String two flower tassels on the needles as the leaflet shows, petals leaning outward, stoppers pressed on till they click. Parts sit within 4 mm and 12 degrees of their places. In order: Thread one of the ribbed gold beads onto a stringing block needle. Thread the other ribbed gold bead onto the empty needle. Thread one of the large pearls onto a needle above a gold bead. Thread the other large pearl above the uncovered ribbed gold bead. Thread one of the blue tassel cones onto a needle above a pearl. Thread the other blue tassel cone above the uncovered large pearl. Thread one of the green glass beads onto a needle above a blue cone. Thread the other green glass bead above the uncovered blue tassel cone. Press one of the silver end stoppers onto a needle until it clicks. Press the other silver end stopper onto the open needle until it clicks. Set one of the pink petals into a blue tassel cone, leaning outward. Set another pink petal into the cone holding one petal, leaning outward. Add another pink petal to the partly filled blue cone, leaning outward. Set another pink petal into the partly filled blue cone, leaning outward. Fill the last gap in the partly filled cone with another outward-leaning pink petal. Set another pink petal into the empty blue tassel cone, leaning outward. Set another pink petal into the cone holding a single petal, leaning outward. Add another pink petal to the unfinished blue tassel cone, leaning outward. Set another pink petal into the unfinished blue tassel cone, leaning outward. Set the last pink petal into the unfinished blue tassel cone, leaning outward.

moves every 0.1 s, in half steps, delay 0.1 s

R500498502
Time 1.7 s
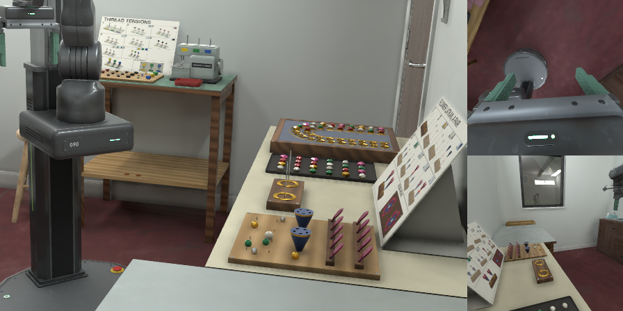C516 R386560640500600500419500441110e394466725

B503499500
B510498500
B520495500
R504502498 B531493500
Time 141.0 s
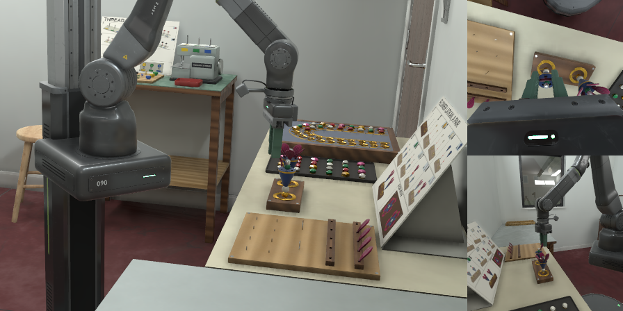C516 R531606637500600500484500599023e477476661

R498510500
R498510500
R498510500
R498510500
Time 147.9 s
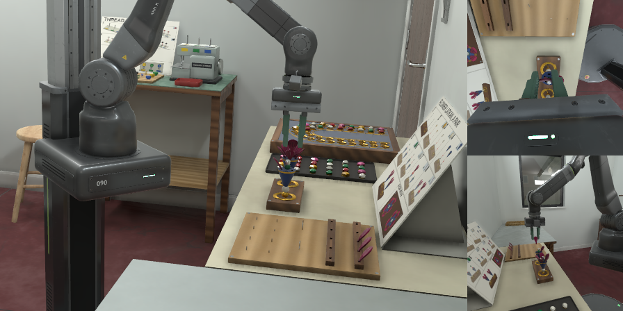C516 R539599629499600493401500512023e479477660

R496532502500504500500
R498516500
hold
hold
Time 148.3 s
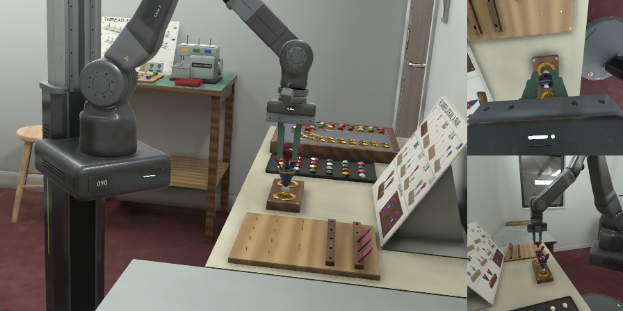C516 R538605630499600493401500516023e481478660

hold
R498502498508500497500
R498506498514500497500
R498504498512500499500
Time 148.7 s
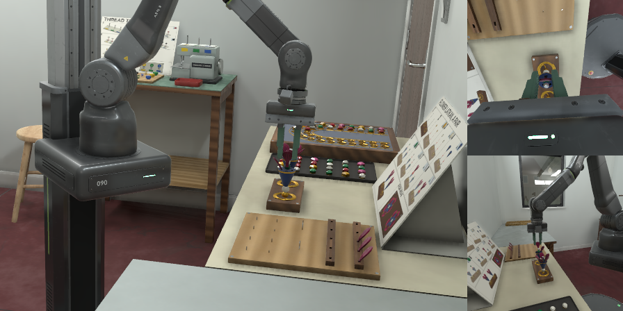C516 R538605630500600498401500516023e482478658

hold
hold
R496498500
hold
hold
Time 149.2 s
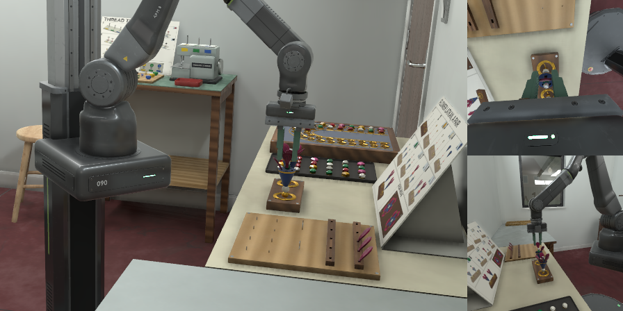C516 R538606630500600500401500516023e482479657

hold
R496498498
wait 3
R498502500
R498506500
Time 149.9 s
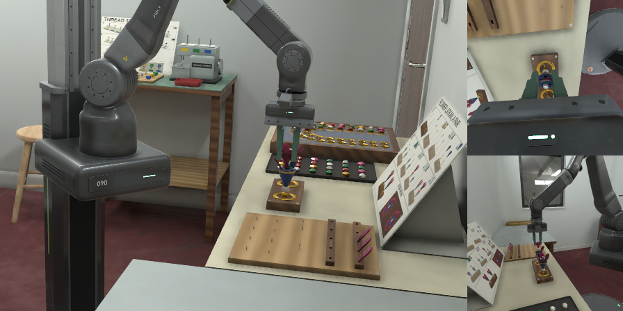C516 R538606629500600500401500516023e482479657

R498510502
R498510502
R498510500
R498510500
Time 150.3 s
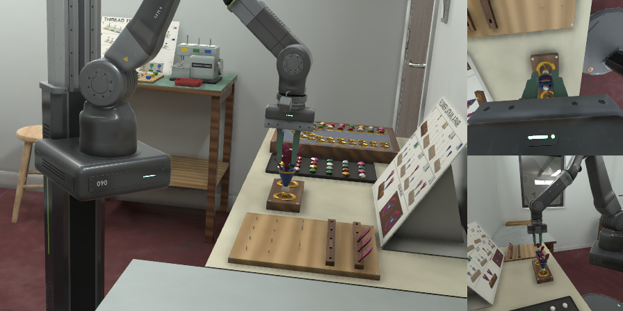C516 R538608630500600500401500516023e483479657

R498510500
R498508500
R498504500
hold
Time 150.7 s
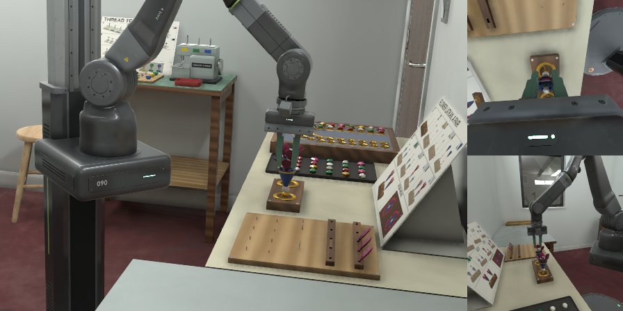C516 R538610630500600500401500516023e485481657

hold
R496498500500500498510
hold
hold
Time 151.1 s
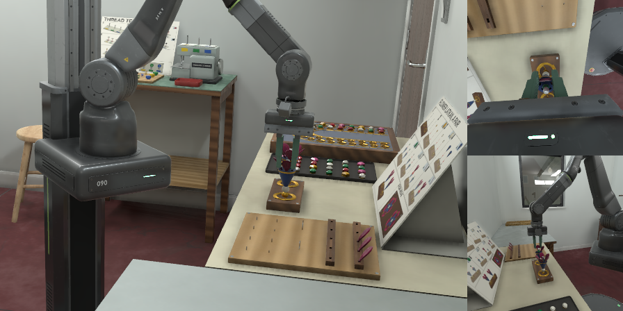C516 R538610630500600500401500516023e485480657

hold
hold
hold
R498482500
R502462496500498500500
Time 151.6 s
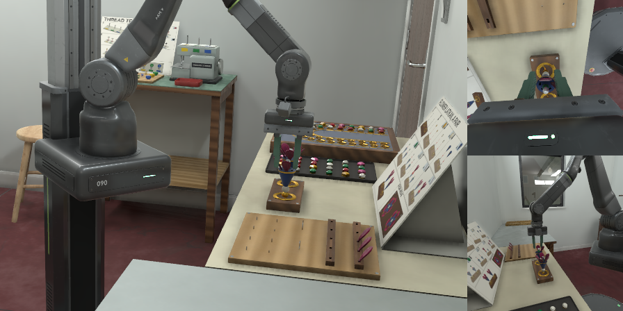C516 R538609630500600500401500516033e484480657

R514454477500482500500
R528458453500464500500
R548482427500444500500
R562508408498428500500
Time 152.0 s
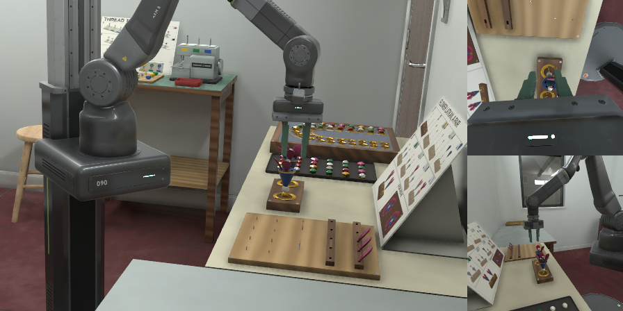C516 R544601620500600500401500489033e484480653

R567524399498422500500
R567526401500420500500
R565528402500420500500
R565528402500420498500
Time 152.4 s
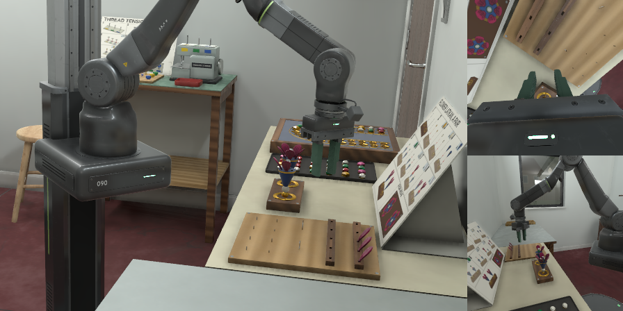C516 R560607598499600500424500435033e498494640

R565528402500422498500
R562530406498424498500
R553538421498434498500
R541540438498448498500
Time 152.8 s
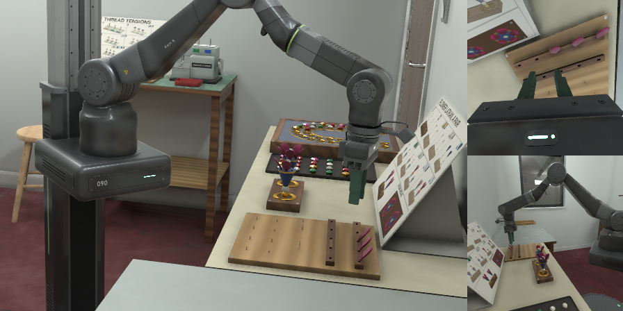C516 R572613580500600500465500406033e506508631

R523536464498470498500
R509526487500488500500
R502514498
hold
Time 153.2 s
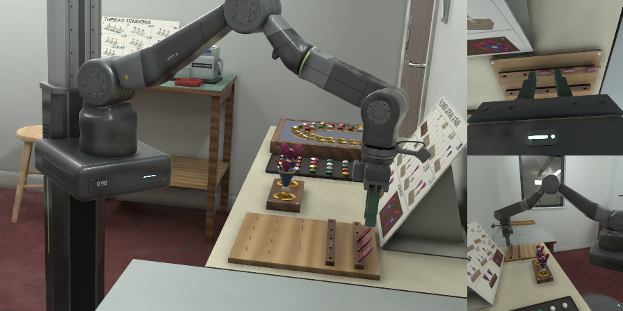C516 R577621573499600500485500401033e512521624

hold
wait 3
R498496502
hold
R498498502
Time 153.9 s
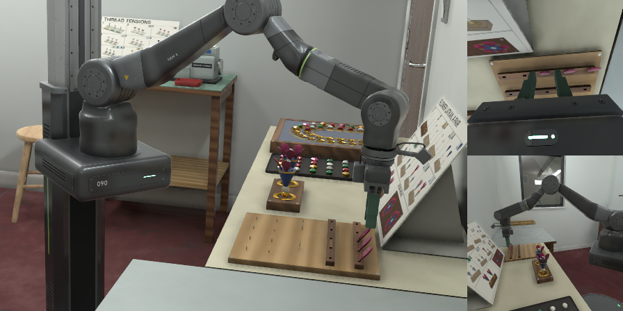C516 R577621573500600500484500401033e512521625

hold
hold
R496514500
R496530500
R498532500
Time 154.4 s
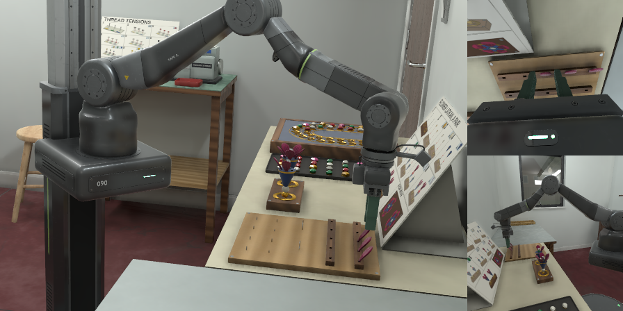C516 R577624573500600500484500401033e513522624

R498520500
R498508500
hold
hold
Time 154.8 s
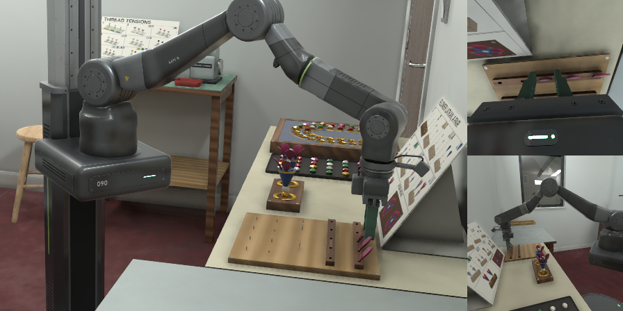C516 R577627573500600500484500401033e514524624

R498498500500500498485
hold
hold
hold
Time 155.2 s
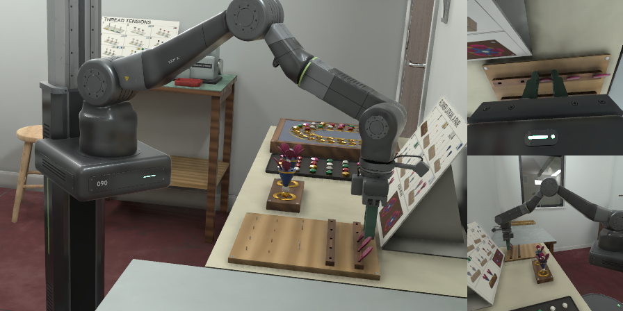C516 R577628573500600500484500401023e513524624

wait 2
R496478502
R495454507
R481434536500506500500
R464428568500510500500
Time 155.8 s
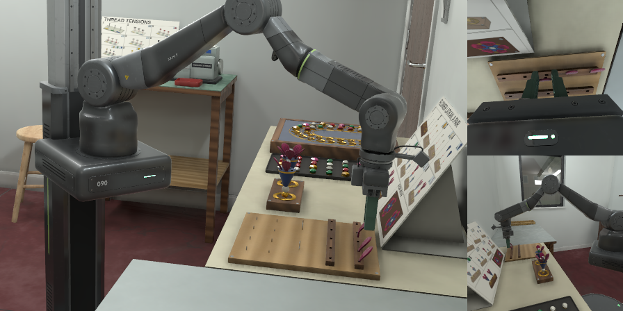C516 R577621574500600500484500401023e512521625

R452432593500514500500
R445446605500516502500
R444454610500516502500
R444456610502516502500
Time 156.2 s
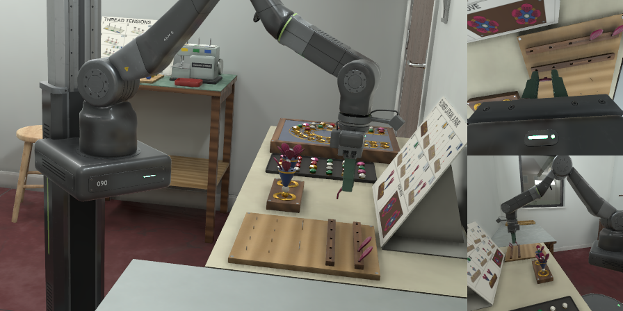C516 R566608595500600499473499404023e503501637

R442458610502516500500
R442458612500516500500
R444462610500516502500
R449474601502516502500
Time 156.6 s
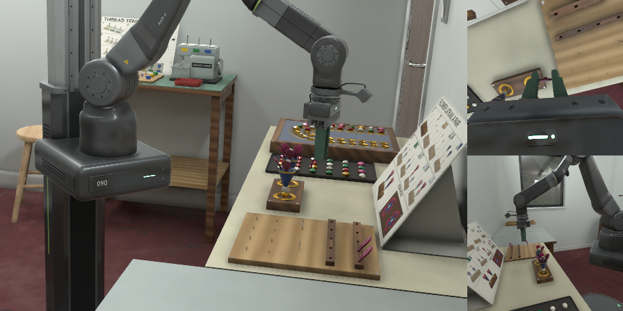C516 R553598623500600499460499408023e487482655

R461504574502512500500
R476530546502506500500
R490538521
R497532506
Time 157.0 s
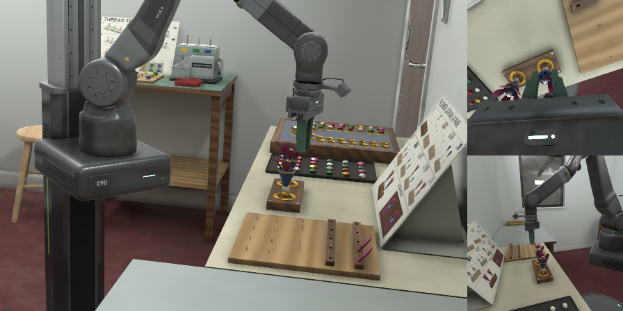C516 R547602634500600500455500411023e485480660

R496518500
hold
hold
hold
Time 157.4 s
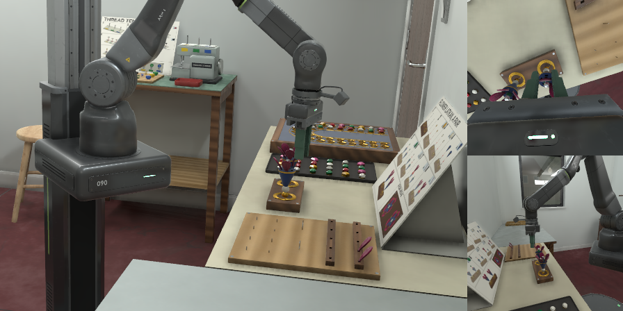C516 R547605634500600500455500411023e486481660

R498500498
R498502498
R496506498
R496508500
R498510500
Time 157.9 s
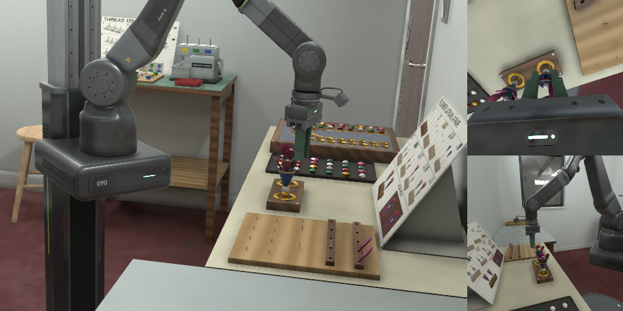C516 R547606634500600500455500411023e487482659

R498510500
R498510500
R498508500
R498510500
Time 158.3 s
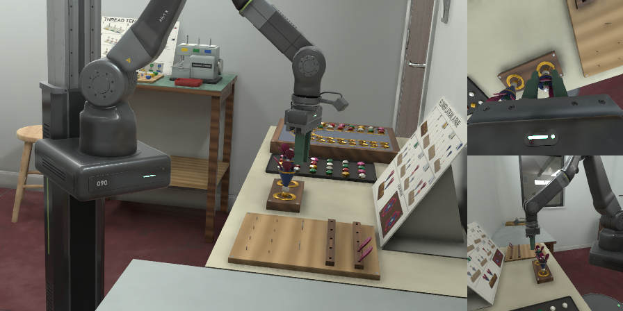C516 R547608634500600500455500411023e488482659

R498508500
R498504500
hold
hold
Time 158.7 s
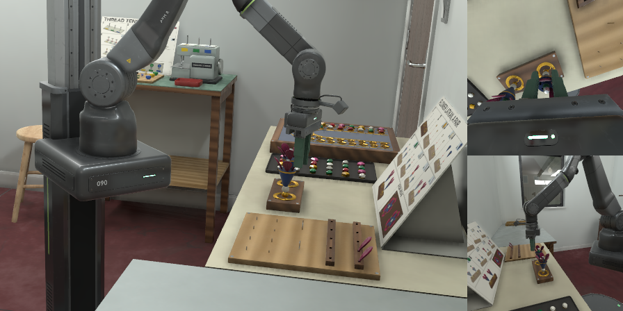C516 R547610634500600500455500411023e489483659

hold
hold
R498500500498502500510
hold
hold
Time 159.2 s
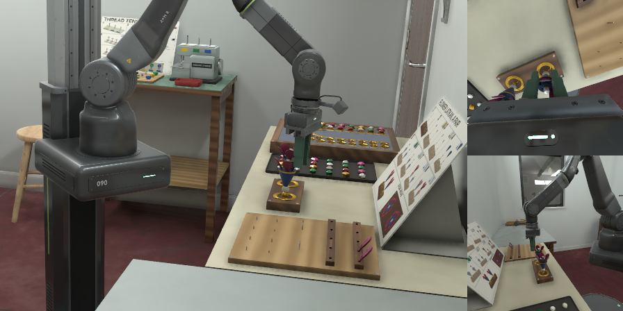C516 R547610634500600500454499411023e489483659

hold
hold
R496498500
hold
hold
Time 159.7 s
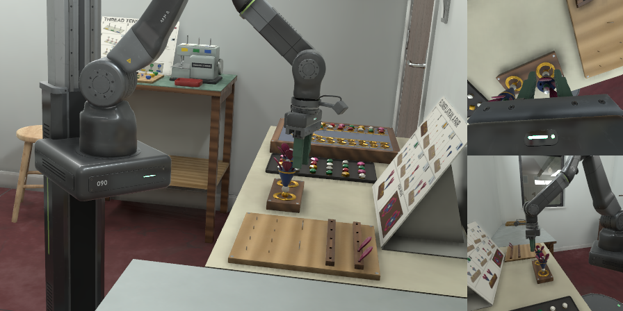C516 R547610634500600500454499411033e489483659

R498482500
R500464496
R506452477500496500500
R516454452500494500500
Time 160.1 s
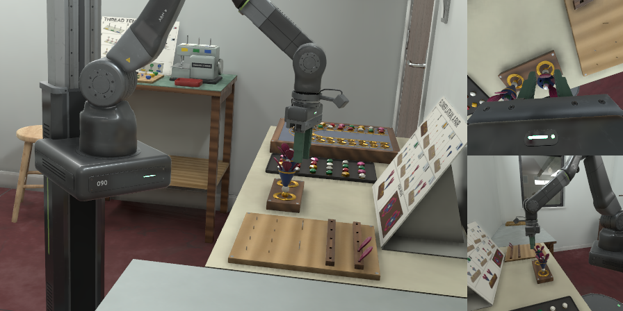C516 R547604632500600499455499411033e486481659

R529478423500490500500
R537504400500488500500
R540518392500486500500
R540520390500486498500
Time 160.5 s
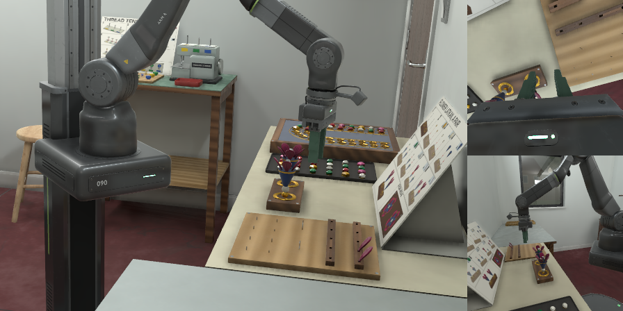C516 R555603612500600500463500407033e492487648

R538522392500486498500
R538524392500486500500
R540524392498488500500
R540522392498488498500
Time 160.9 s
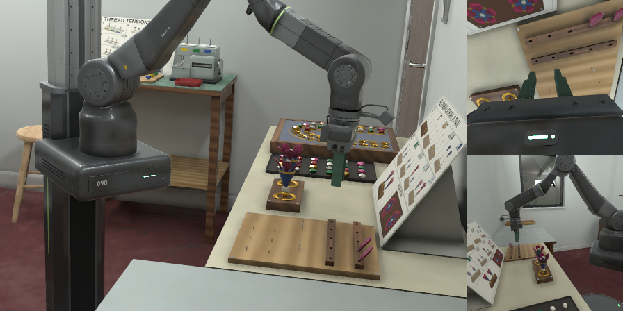C516 R564608591499600500472500404033e499497638

R538524394500486498500
R537526396500486498500
R532534413498490498500
R524538434498492500500
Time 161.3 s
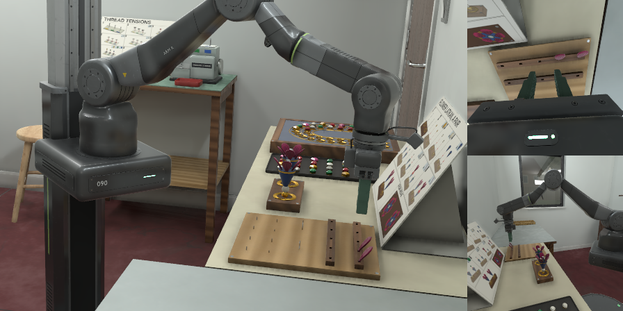C516 R573615566500600500482500402033e509518621

R513534463
R503524486
R500510500
R498502502500500498500
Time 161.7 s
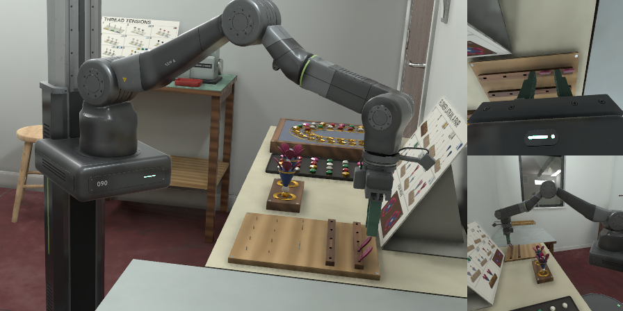C516 R575621560499600500484500401033e511526618

hold
hold
R498514500
R498528500
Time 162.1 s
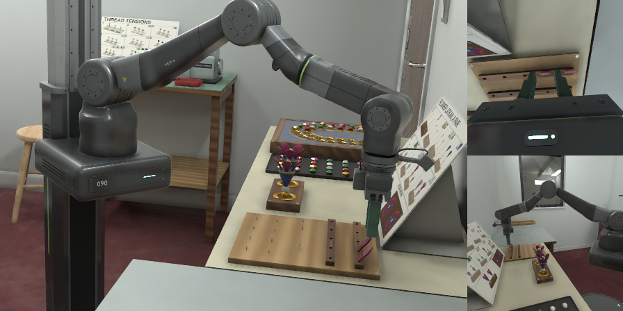C516 R575622561500600500484500401033e512527618

R498530500
R496520500
R496510500
hold
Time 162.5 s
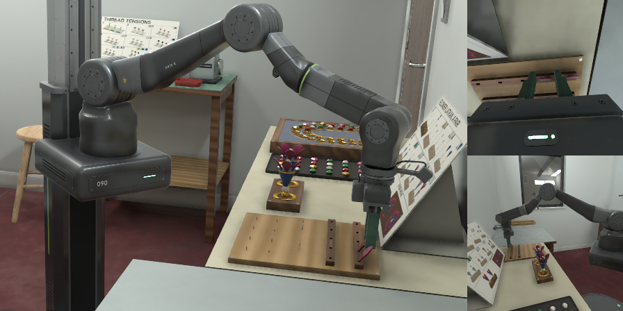C516 R575627561500600500484500401033e512529617

hold
R498496500500500500485
hold
hold
hold
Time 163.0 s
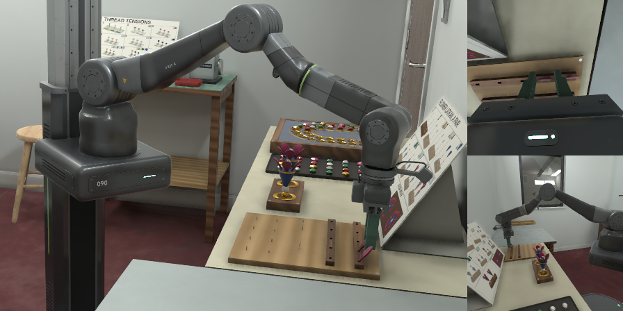C516 R575627560500600500484500401033e513529617

hold
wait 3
R498482502
R497462506500498500500
R487442531500490500500
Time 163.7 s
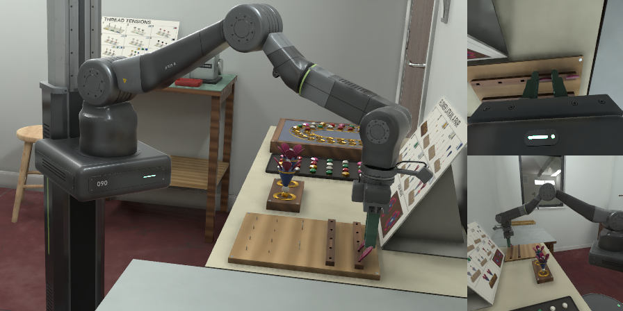C516 R575625561500600500484500401023e512527618

R476432562500480500500
R466438589500472500500
R459456604500468500500
R458466608500464500500
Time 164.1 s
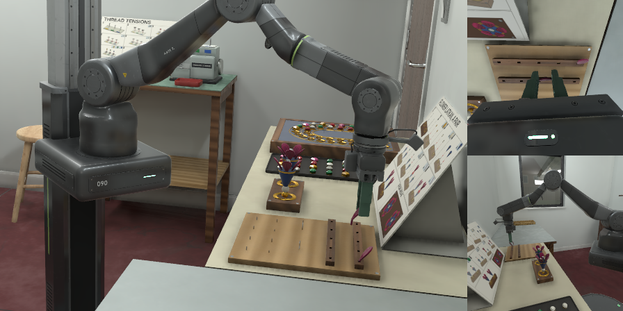C516 R571613573500600500498500400023e507512626

R458466610500464502500
R458468610502464502500
R458468610502464500500
R458468610500464500500
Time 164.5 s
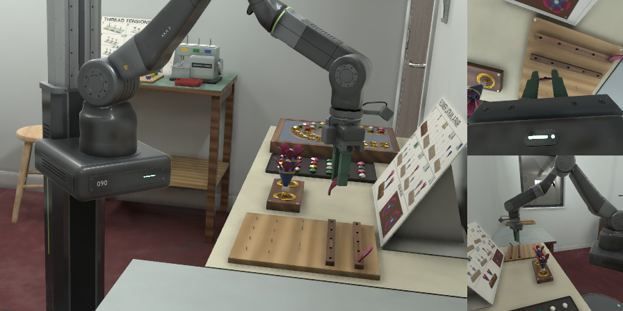C516 R561605600500600500529500404023e496492644

R458466612500464500500
R458468612502464502500
R458470610502464502500
R462476606500466500500
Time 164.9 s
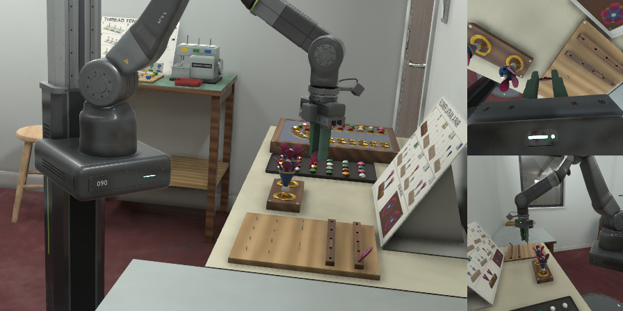C516 R552599625500600500554500416023e485481657

R463486596500470500500
R472512569502478500500
R485536537502486500500
R493540515
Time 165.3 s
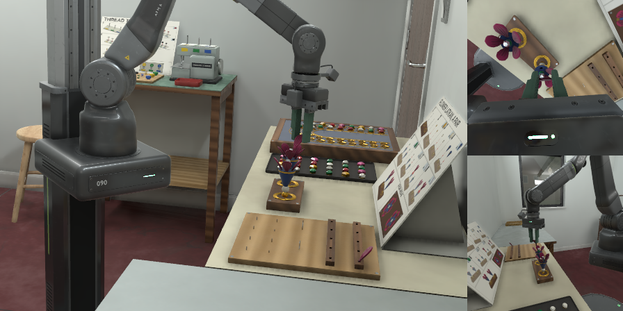C516 R546599643500600500570499428023e481478664

R496530504
R498516500
hold
hold
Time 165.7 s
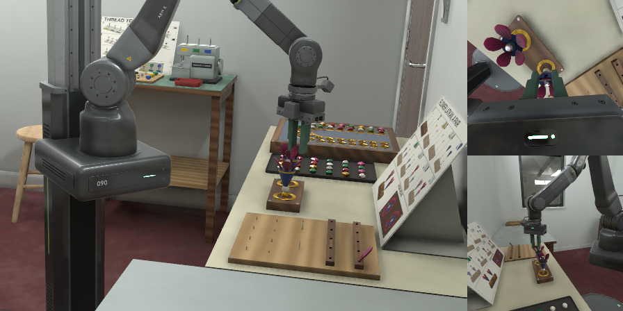C516 R545605644500600500571500429023e484479664

hold
hold
hold
R498498498
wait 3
R498502500
R498504498
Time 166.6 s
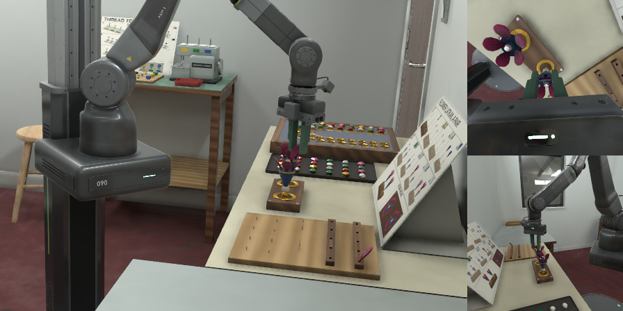C516 R546604644500600500571500429023e484479664

R498506498
R496508498
R496510500
R498510500
